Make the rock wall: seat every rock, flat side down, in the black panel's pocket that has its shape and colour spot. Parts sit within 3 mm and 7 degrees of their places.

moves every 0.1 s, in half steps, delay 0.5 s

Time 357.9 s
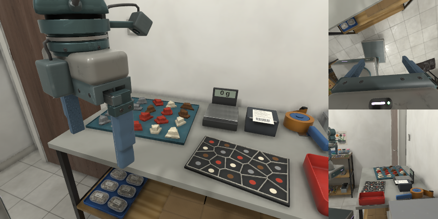C525 R475541304500600500575500434110e397462269

hold
B500500496
B500500486
B500500470
R501500498 B500500454
B500500442
B500500433
B500500426
B500500422
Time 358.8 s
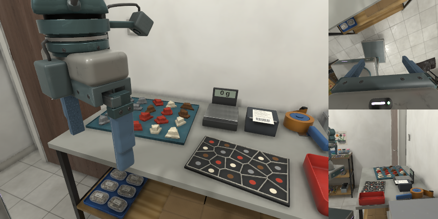C525 R476541303500600500574500432110e397462269

B500500422
B500500425
B500500430
B500500439
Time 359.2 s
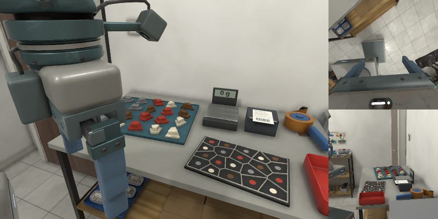C525 R478541285500600500559500419110e394462268

B500500450
B500500464
B500500479
B501500494
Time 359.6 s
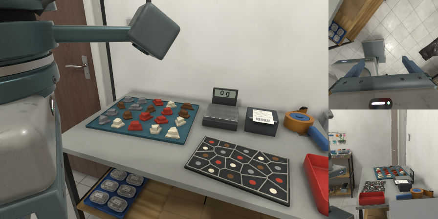C525 R476541268500600500543500410110e391462267

R501500503 B504500508
B508500520
B513500532
B519501542
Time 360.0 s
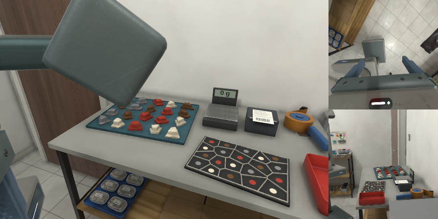C525 R473541257500600500530500405110e389462267

B524501551
B527502560
B530502567
R499500502 B533502573
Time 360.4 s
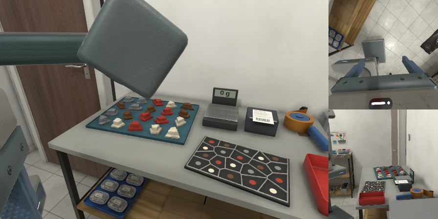C525 R477541261500600500534500406110e392462268

B536503577
B538503582
B539503584
B539503582
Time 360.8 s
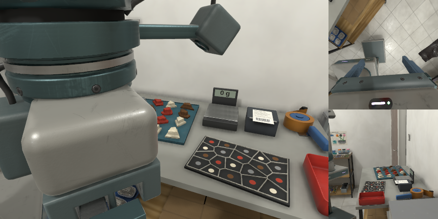C525 R488541277500600500547500412110e401462271

B538503583
B537503581
B535503576
B533502569
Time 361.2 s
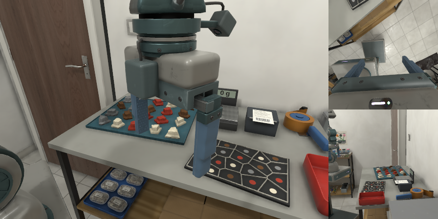C525 R501541306500600500565500424110e417462280

B529502562
B526502555
B521501547
B517501535
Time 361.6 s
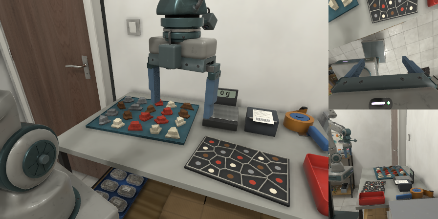C525 R507541338500600500581500442110e431462293

B512501524
B507501515
R502500496
hold
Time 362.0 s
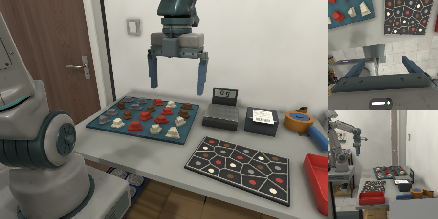C525 R506541363500600500590500457110e440462306

hold
hold
R500510511500498500460 B500500500
R501522522500494500460
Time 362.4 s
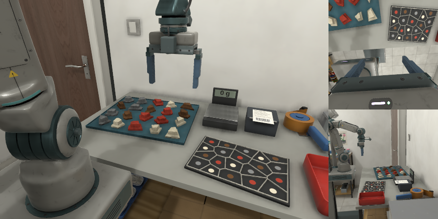C525 R505541372500600500593500463110e443462312

R503544547500486500460
R505562568500480500478
R504580585500476500500
R503590596500472500500
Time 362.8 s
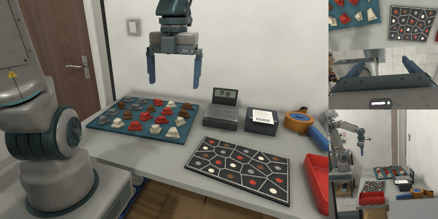C525 R505541371500600500593500463110e443462312

R505598601501470498500e484514697
R507606606501470498500e498534685
R507612602502470501500e517548663
R506614599502470501500
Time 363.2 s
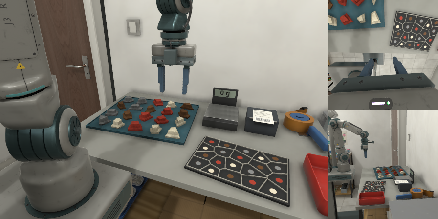C525 R506551381500600500596500473055e445460324

R503604580502476501500
R502590558503484499500
R501568531503492499500
R501548513
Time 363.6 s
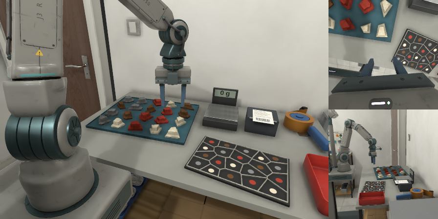C525 R507571402500600499600500494055e443462362

R499528502
hold
hold
hold
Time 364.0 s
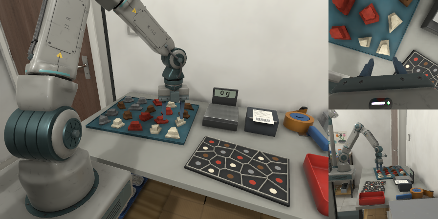C525 R508592417500600499600500509055e448473386

R499510502
R499520502
R499532502
R499538502
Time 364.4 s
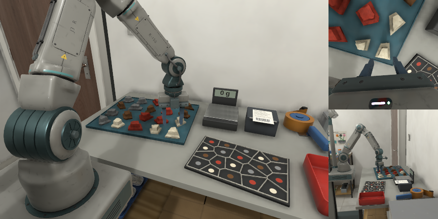C525 R508597417500600499600500509055e451476390

R499538502
R500534500
R500526500
R500518500
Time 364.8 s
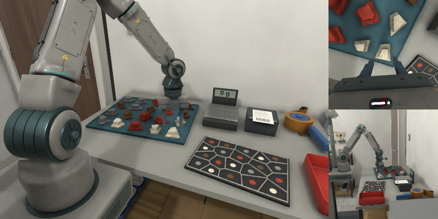C525 R507600418500600500600500509055e452478392

hold
R500502500
hold
hold
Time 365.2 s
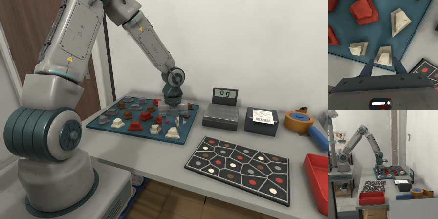C525 R507607418500600499600500509055e455481395

R500500500500502500460
R500502500500500500460
R500502500500500500460
R500502500500500500490
R500502500500500500490e494504504
R500502500500500500490
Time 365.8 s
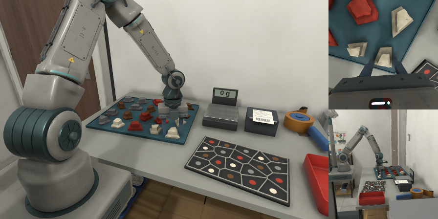C525 R507608418500600500600500509055e456482396

hold
hold
hold
hold
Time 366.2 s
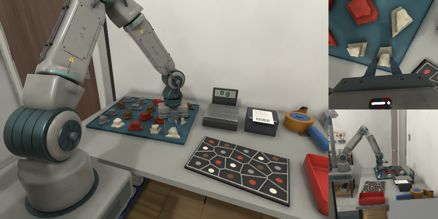C525 R507608418500600500600500509037e456482396

R500488500
R502474496500502500500
R516460483500514500500
R533456465500532500500
R557456442500552500500
R574460423500568500500
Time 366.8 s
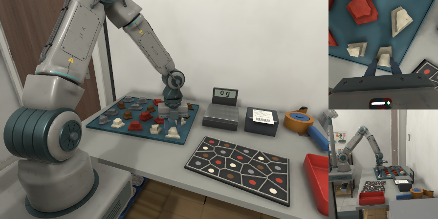C525 R507608418500600500600500509037e455482396

R583466412500578500500e530504496
R587474408500582500500
R589478408498584499500
R590482407498584499500
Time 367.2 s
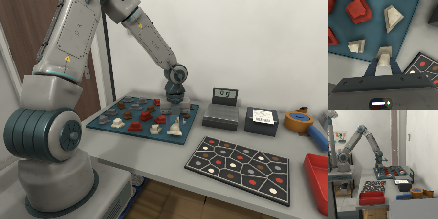C525 R511601415500600500600500498037e454479393

R590486407500582500500
R588488406500582500500e567538508
R588492406500584500500
R587496408500584500500
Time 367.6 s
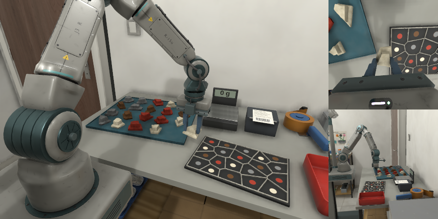C525 R527594398500600500585500448037e460479391

R588500406500584500500
R587504408500582500500e585558487
R580512415498576499500e582562484
R570520426498566499500e573558478
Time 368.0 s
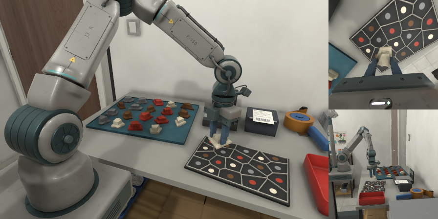C525 R545591378499600500541500409037e472485392

R550524448501546498500e555544481
R526526470501526498500
R509516491
R503506499
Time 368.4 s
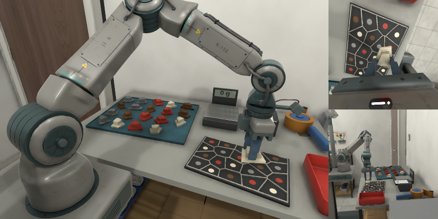C525 R565591357499600500475500403037e494499389

R500498500500500500500
hold
R500500500
R498512499
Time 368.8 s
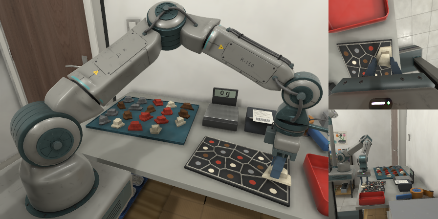C525 R574596347499600500448500414037e502505387

R498522499500502500500
R498528499
R500528500
R500530500
R500530500
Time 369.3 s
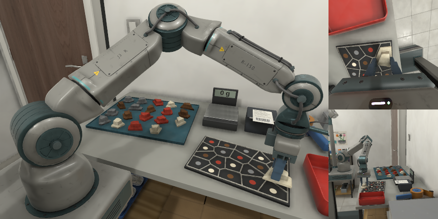C525 R574596347499600500448500415037e502506386

R500524500
R500518500
R500512500
R500508500
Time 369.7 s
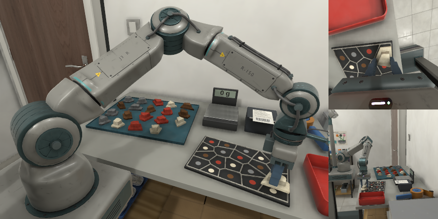C525 R574602347499600500447500415037e503508387

R500504500
hold
hold
R500500500500500500510
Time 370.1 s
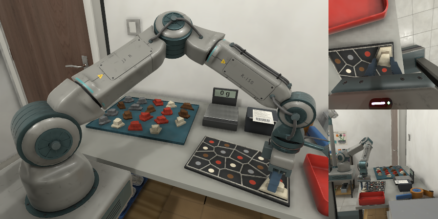C525 R574607347499600500447500415037e505511387

hold
hold
hold
R498494499
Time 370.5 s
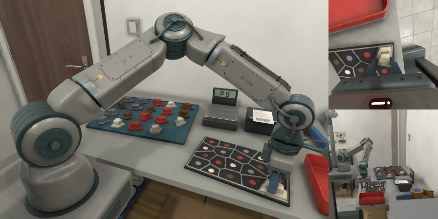C525 R574608347499600500447500415037e505511387

R500482500
R496468505
R488456512500498500500e476478509
R469452530500492500500e460468521
R444458552500486500500
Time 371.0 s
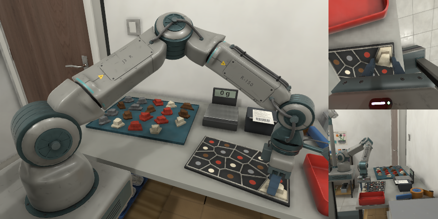C525 R574608347499600500447500415047e505511387

R423466575500482500500
R406474587499478502500
R400480596499476502500e395452543
R397486598500476500500e391458539
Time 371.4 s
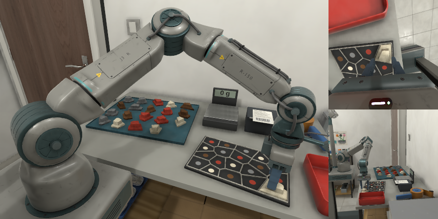C525 R573602348500600500447500415047e503508387

R397492598500476500500e390462530
R396494596499476502500e393466520
R396496596499476502500e395470514
R395498598500476500500e397474509
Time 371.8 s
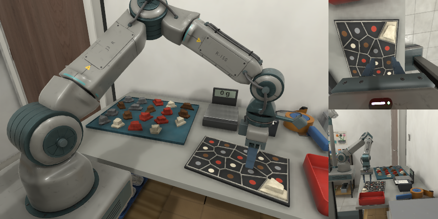C525 R559595362500600500458500409047e487497394

R397502598500476500500e402480504
R395506598499476502500e407488502
R395510598501476503500e414494501
R395514598502476501500e418498503
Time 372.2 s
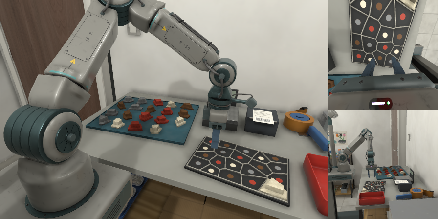C525 R537593382500600500474500403047e464489401

R403518590500478500500
R414526580500480500500
R435530561501484503500
R461528537
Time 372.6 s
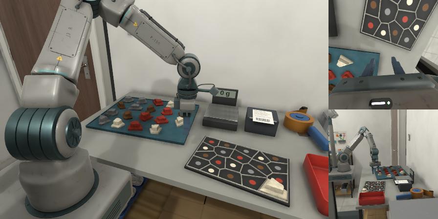C525 R516593402500600499491499400047e443485402

R483520519500496500500
R493510506
hold
R501500498
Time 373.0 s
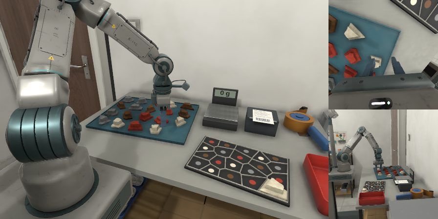C525 R496597421500600499507499400047e428485403

hold
hold
R503508499
R504518500
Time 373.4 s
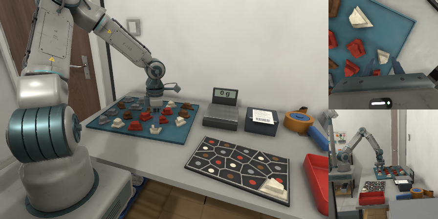C525 R491601426500600499512499401047e425488405

R504526500499502502500
R502528501
R500524500e502516514
R500516500
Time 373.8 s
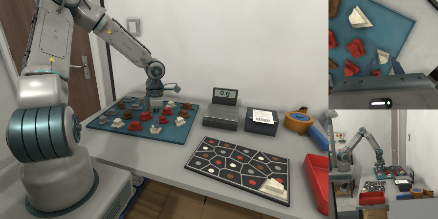C525 R491601426500600499512499401047e426487404

hold
R501502498
hold
hold
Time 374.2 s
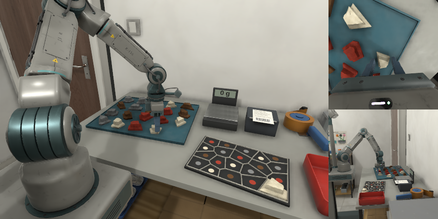C525 R491607426499600499511499401047e428490407

R500500500500500500460
R500500500500500500460
R499500502500500500466
hold
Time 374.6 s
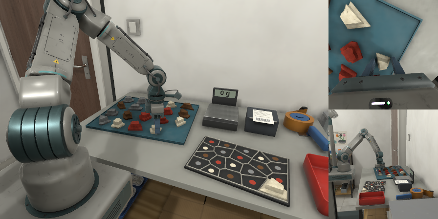C525 R491608426499600499511499401047e428491408

hold
hold
R500488500
R502476496500498500500
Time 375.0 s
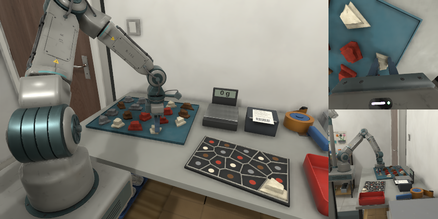C525 R491608426499600499511499401025e428491408

R510470487500486500500
R520470474500470500500
R534472458500448500500
R545474443500430500500e552460462
R555478431500416500500e563460458
R559482423500410500500e568464451
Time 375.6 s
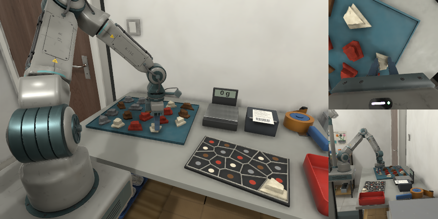C525 R491605426499600499512499401025e427490407

R559484421500406500500e569466448
R559486421500404500500e569472448
R560488424500404500500e567476449
R561490422500406500500e563482447
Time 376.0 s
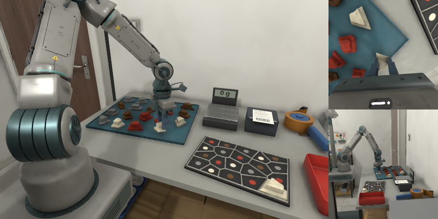C525 R499600416499600499551499414025e434483401

R559492421500406500500e560484448
R559494421500404500500e560488450
R559496421500404500500e559492452
R559500421500406500500e557498451
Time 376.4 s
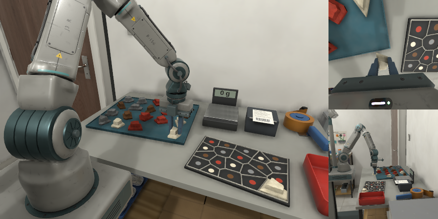C525 R512597398499600499596500472025e452475388

R554504428500412500500e554502454
R548510436501424498500e548504460
R533514456501444498500
R519516473500466500500
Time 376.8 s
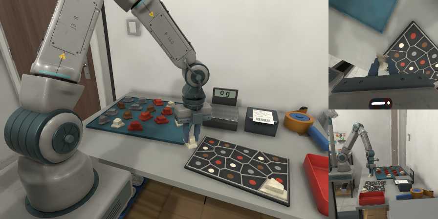C525 R523595384499600499595501531025e462473380

R509510489498484499500
hold
hold
hold
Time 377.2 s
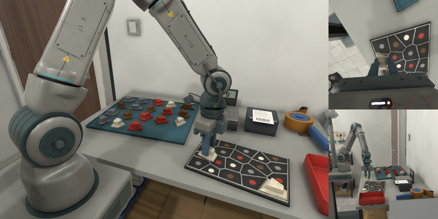C525 R534597370500600499562501578025e473473370

R497512501
R496526500502500501500
R496534500
R498534499
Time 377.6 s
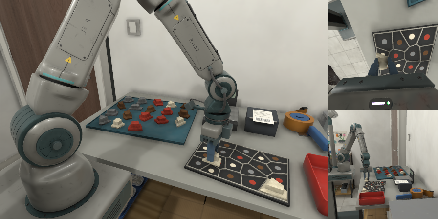C525 R535599367500600499554501584025e477474369

R498530499
R498524499
R500514500
R500508500
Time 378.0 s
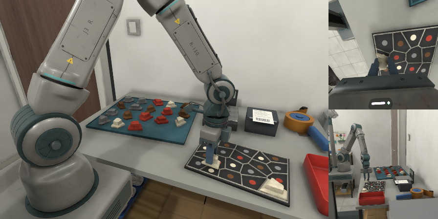C525 R535602368500600499553501584025e478475369

hold
hold
R500502500500500500529
hold
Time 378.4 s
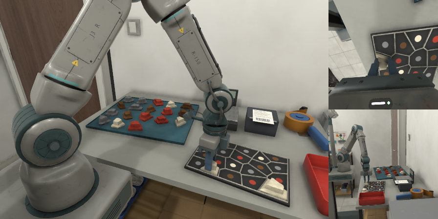C525 R535608368500600499554500584025e483477370

hold
hold
R500498500
R500486500
R499472502
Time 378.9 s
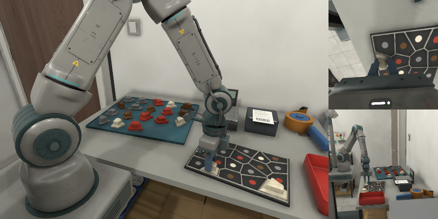C525 R535608368501600499553500585026e483478370

R497462512
R492460527500502500500
R486466560500504500500
R478472593500504500500e456496539
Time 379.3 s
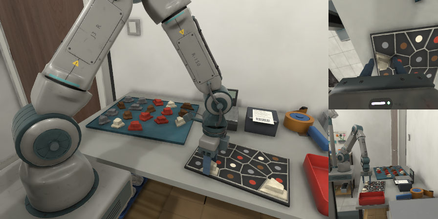C525 R535608368500600499553500585054e483478370

R469480622499504502500
R466486638499506502500
R464492644500508500500
R463496646500506500500
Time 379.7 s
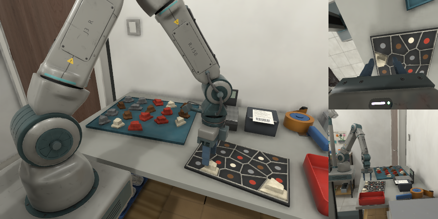C525 R534601371501600500554500584054e478475369

R462502648500506500500e468530567
R466506645502506501500e471538570
R468510635502506501500
R470516616502506501500
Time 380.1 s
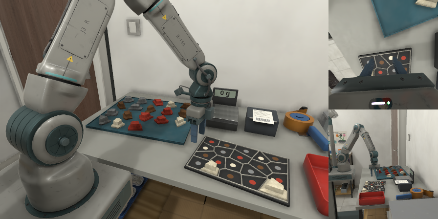C525 R528597397500600499558501582054e469475379

R479520581
R488522547
R495512520
R499504506
